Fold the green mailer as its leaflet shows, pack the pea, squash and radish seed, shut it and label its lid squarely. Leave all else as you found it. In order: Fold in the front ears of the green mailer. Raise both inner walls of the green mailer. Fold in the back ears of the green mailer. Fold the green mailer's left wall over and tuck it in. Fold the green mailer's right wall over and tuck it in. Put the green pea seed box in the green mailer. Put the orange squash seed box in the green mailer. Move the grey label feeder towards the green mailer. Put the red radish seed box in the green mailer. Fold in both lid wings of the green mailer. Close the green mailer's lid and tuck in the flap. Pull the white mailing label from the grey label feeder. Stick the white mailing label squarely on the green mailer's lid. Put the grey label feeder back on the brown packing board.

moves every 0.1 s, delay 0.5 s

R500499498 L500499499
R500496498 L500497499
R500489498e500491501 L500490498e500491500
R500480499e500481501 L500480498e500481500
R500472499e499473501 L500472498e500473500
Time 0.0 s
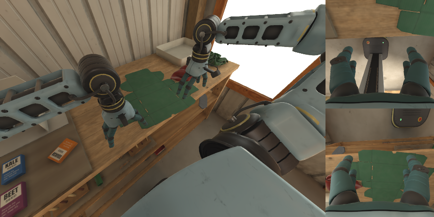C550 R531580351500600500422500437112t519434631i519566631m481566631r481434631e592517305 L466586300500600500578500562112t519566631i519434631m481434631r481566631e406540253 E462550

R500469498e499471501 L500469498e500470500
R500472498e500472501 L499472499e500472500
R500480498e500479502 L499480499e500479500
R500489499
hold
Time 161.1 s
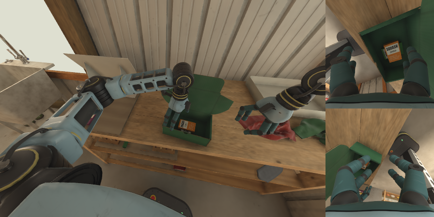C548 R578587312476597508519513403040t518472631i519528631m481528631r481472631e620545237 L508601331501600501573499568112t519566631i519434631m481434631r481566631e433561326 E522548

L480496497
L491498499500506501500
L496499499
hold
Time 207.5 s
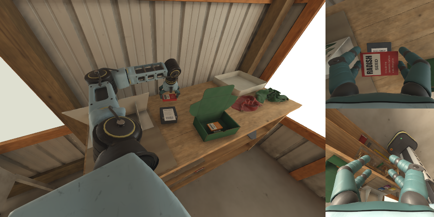C541 R610589244486597521455513411040t518472631i519528631m481528631r481472631e597547160 L510600391499593538600500503081t519549631i519452631m481450631r481550631e439551344 E560542

Re499500501 L543495433498515500500r500474499e543511517
L550496438498518500500m500527499
L555496442499521500500
L558496445499523500500
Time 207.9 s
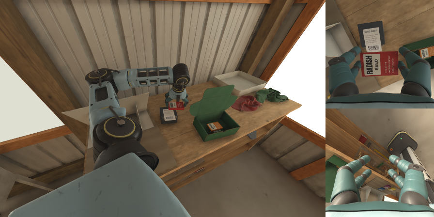C541 R610589244486597521455512411040t518472631i519528631m481528631r481472631e597547160 L519598371502593536600500494081t519549631i519452631m481450631r481550631e441552346 E560542

L559497446500526500500
L558497445500530499500r500473499
L555498442501535499500m500528498
L552498439501539498500
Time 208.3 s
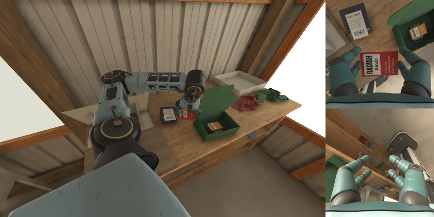C541 R610589244486597521455513411040t518472631i519528631m481528631r481472631e596546160 L536596350509594534597500474081t519549631i519452631m481450631r481550631e455555351 E560542

L548499439502541497500
L544499441502541497500e546502490
L537500449501536497500m500528498r500472499e536502491
L527500462501527498500e526500493
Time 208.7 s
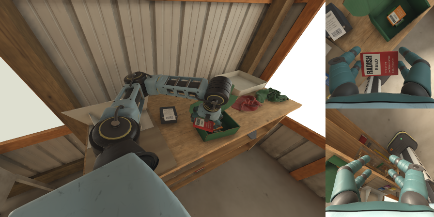C541 R610589244486597521455513412040t518472631i519528631m481528631r481472631e596546160 L553596333519594530584500446081t519549631i519452631m481450631r481550631e475558353 E560542

L516500476500517498500
hold
Lm500529497r500471498
hold
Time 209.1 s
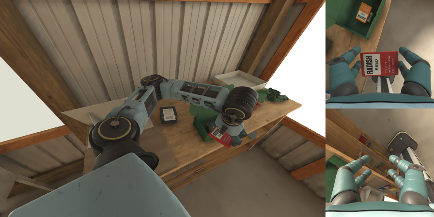C541 R610589244486597521455513412040t518472631i519528631m481528631r481472631e596546160 L566596318530593522559500419081t519549631i519452631m481450631r481550631e490559351 E560542

hold
hold
hold
Lr500470498
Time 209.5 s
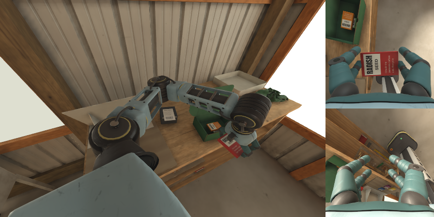C541 R610589244486597521455513412040t518472631i519528631m481528631r481472631e596546160 L570596312534592518547500412081t519549631i519452631m481451631r481550631e494560350 E560542

hold
L498500500m500529498
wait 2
Lm500530498r500469498
L499499500
hold
Lr500469497
B500499501
Lr500468497 B501498502
B502497504
B503496506
Lm500531498 B503495508
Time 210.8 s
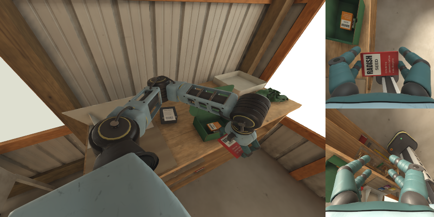C541 R610589244486597521455513412040t518472631i519528631m481528631r481472631e596546160 L570596312535592518546500411081t519549631i519452631m481451631r481550631e493560350 E560542

B504494510
B505493511
Lr500467497 B505492512
B505492513
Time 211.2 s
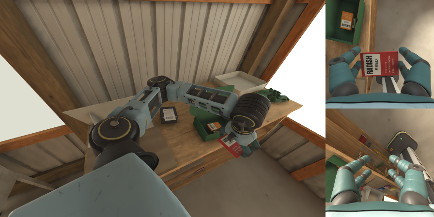C541 R610589244486597521455513412040t518472631i519528631m481528631r481472631e596546160 L571596312535592518546500411081t519549631i519452631m481451631r481550631e493560350 E560542

B506491514
Lm500532497 B506491515
B506491515
B506491515
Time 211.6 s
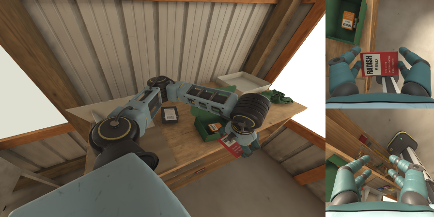C541 R610589244486597521455513412040t518472631i519528631m481528631r481472631e595546160 L570596312535592518546500411081t519549631i519452631m481451631r481549631e493560350 E560542

Lr500466496 B506491514
B506491513
B505492512
Lm500533497 B505492512
